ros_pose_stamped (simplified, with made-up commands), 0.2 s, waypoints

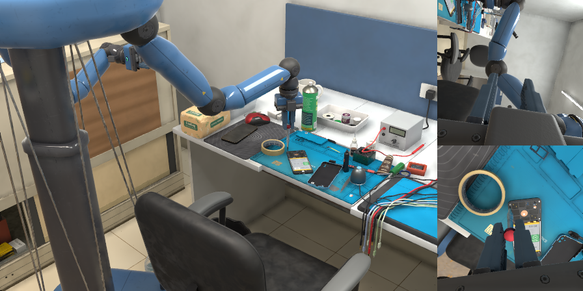R 429 -618 876, 0 0 -100, 32 -95 0, 16. L 472 -111 1097, -35 -94 -1, -1 0 100, 35. Base. Camera -1325 -737 1774, 85 19 -49, 19 -98 -4
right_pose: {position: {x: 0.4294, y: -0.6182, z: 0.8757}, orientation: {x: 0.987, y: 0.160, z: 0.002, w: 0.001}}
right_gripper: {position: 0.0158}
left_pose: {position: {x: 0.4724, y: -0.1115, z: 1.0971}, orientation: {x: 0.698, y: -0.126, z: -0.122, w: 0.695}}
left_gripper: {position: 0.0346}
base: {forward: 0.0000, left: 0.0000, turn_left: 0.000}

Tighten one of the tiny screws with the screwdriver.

right_pose: {position: {x: 0.4301, y: -0.6177, z: 0.8714}, orientation: {x: 0.997, y: -0.073, z: 0.000, w: 0.000}}
right_gripper: {position: 0.0005}
left_pose: {position: {x: 0.4731, y: -0.1124, z: 1.0967}, orientation: {x: 0.698, y: -0.126, z: -0.122, w: 0.694}}
base: {forward: -0.0001, left: 0.0000, turn_left: 0.000}
